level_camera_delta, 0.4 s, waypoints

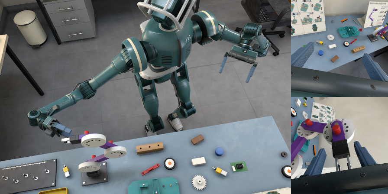R -386 978 432, 91 1 -42, 0 -100 0, 65. L 350 858 646, -38 55 -74, -91 -8 41, 110. Base. Camera 1308, -4 84 54, 100 5 0

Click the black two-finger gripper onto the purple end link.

R463501571500500500500 L500500500 B500500500
